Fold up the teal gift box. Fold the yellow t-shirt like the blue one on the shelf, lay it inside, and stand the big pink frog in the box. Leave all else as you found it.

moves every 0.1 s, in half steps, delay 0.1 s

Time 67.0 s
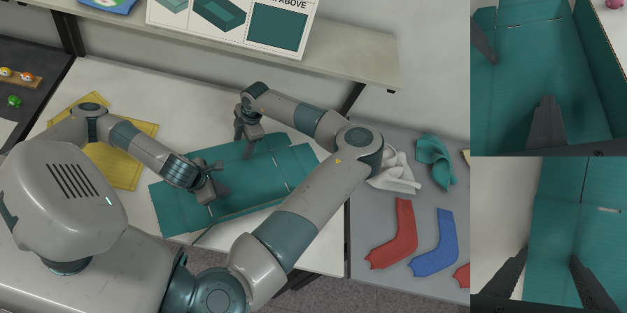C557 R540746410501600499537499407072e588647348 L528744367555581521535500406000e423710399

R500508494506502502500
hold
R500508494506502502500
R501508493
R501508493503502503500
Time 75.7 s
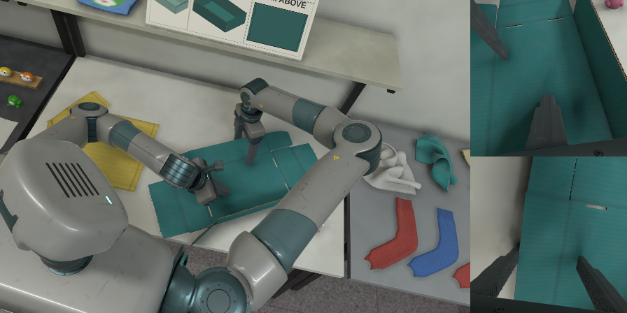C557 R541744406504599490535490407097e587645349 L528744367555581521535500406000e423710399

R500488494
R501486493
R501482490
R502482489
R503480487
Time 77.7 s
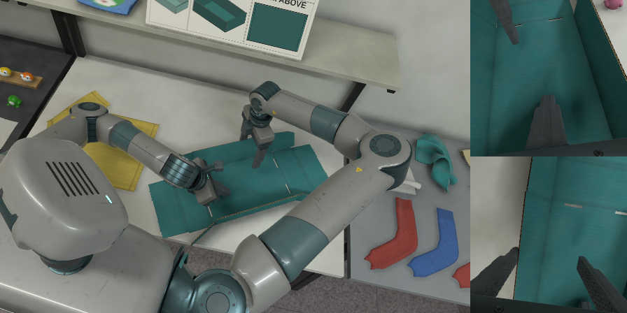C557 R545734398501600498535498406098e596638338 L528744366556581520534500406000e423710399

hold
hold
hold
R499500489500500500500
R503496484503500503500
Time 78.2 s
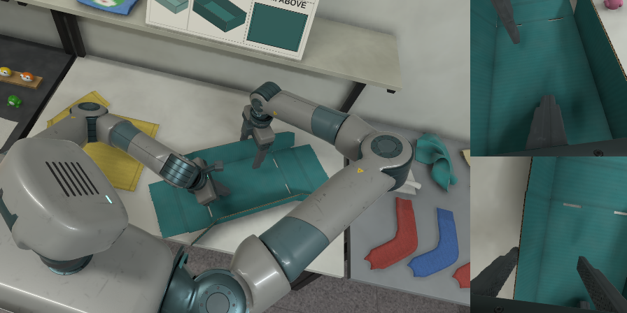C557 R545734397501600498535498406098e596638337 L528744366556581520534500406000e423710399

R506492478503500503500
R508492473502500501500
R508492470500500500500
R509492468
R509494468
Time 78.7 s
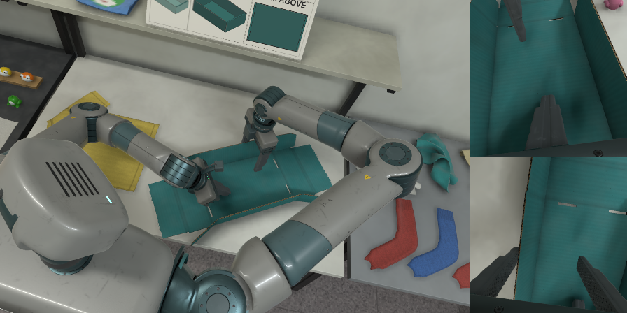C557 R546732394500600501535501406098e599638333 L528744366556581520534500406000e423710399

R509496468
R509500468
R509502468
R509506468
R509508468e510498482
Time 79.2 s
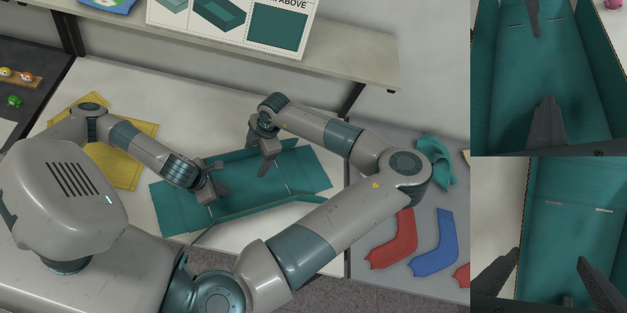C557 R548731388500600501535501406097e603638327 L528744366556581520534500406000e422710399

R509512468e510504485
R509514468e509506487
R508518470e511512488
R508520470e508508488
R507522474e508512491
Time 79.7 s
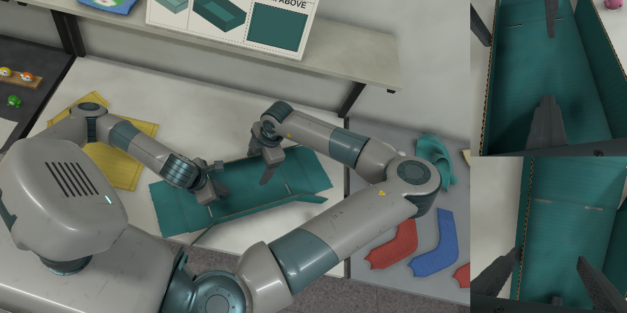C557 R550733383500600502535502406097e606638323 L528744366556581520534500406000e422710399

R508524475e507514492
R506526478
R504528480
R506528481
R504530483
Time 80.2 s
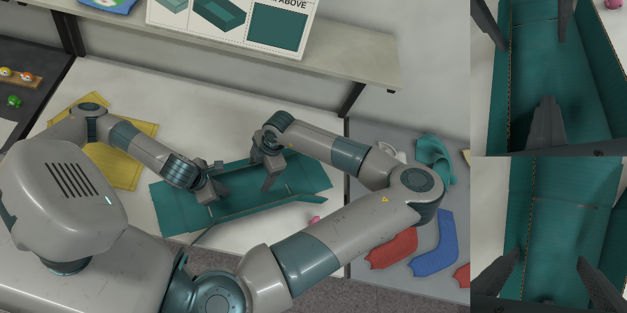C557 R552737379500600503535502406097e608640320 L528744366556581520534500406000e422710399

R503528484
hold
hold
hold
hold
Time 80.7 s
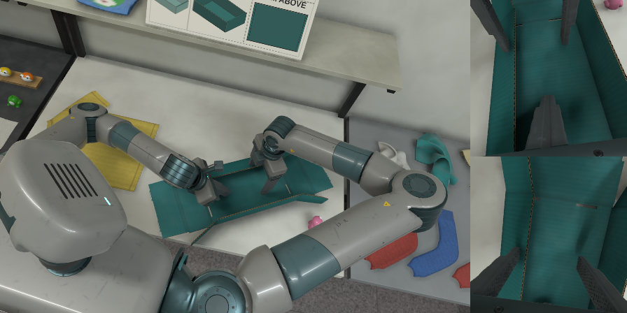C557 R552738378499600505535505406097e609642318 L528744366556581520534500406000e422710399

hold
hold
hold
hold
hold
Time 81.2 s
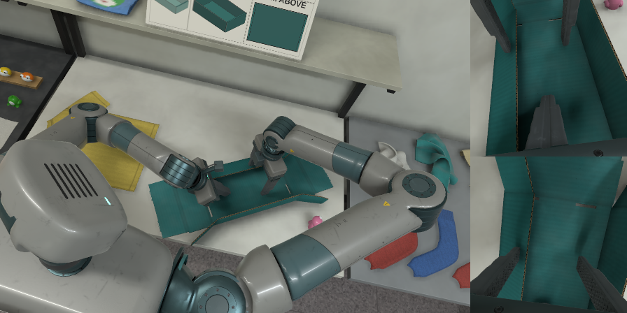C557 R552739377499600504535504406097e609642318 L528744366556581520534500406000e422710399

hold
hold
hold
R500508497491500498531
R499500502
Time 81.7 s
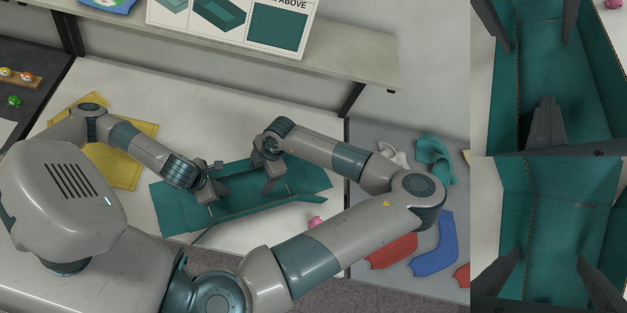C557 R552739377499600504535504406097e609642318 L528744366556581520534500406000e422710399

R495490512494500498500
R490476521
R486468528
R484464534
R482466542
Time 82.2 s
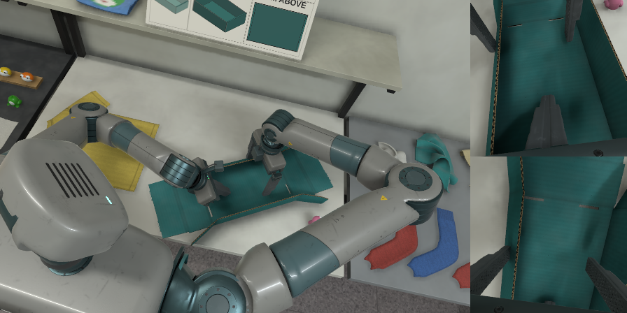C557 R551736380500600501535501406128e607640321 L528744366556581520534500406000e422710399

R482468548e471478539
R488460548
R500450545
R523448544
R546458545
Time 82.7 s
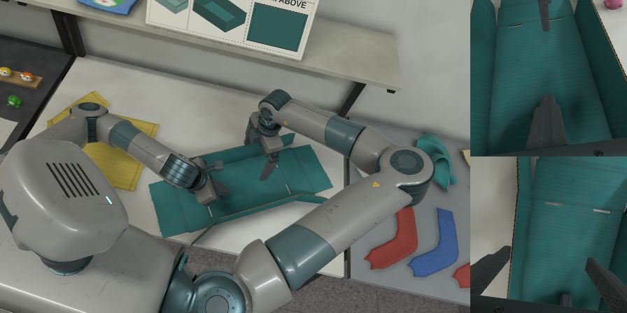C557 R549728390500600500535500406128e602635328 L528744366556581520534500406000e423710399

R558470546
R562482541
R550488533
R536494523
R516496512
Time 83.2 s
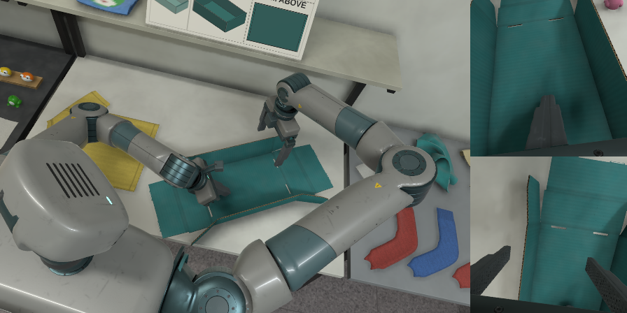C557 R560722399500600500535500406128e602635327 L528744366555581520534500406000e423710399

hold
R500498500
hold
hold
R496498507504500501460
R493498520510500504460
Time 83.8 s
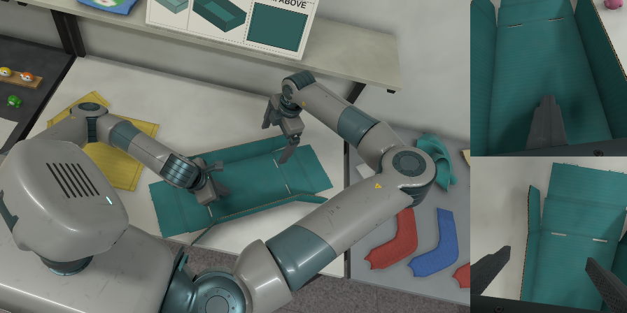C557 R562722400500600501535501406128e602635327 L528744366556581520534500406000e423710399

R487500539519500506460e504508498
R483500556528500511500e507512495
R478500571536500513500
R478504577538500514460
R486520568532500512460
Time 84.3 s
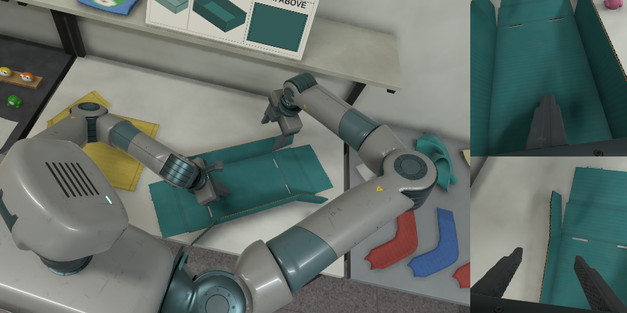C557 R559722411494598518534519408087e603637326 L528744366556581520534500406000e422710399

R495540554525500508460
R507560538514500505460
R515570526509500502466
R520574520503500500500
R522570517500500500500e493536520
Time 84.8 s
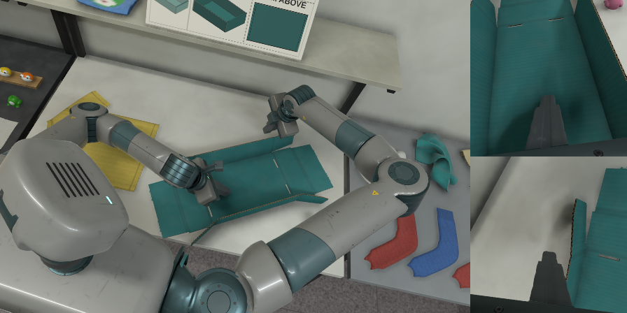C557 R560732421489594531533533411000e605645327 L528744366555581520534500406000e422710399

R534552516494500498500
R548532515488500495500
R558514513485500492500
R563508510482500493500
R559504496482500493500
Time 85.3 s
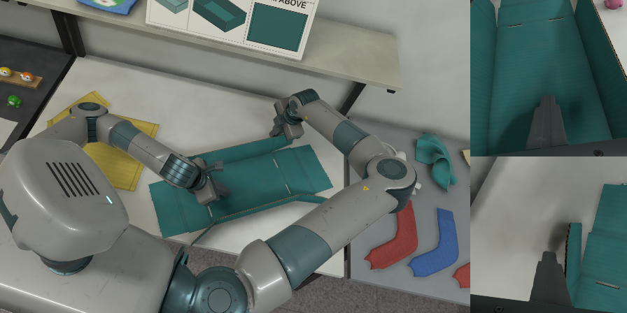C557 R569742424491597524534526409000e603650331 L528744366556581520534500406000e422710399

R554502481484500494500
R543500463485500492500
R538498451485500492500
R526498443484500494500
R518498436484500494500
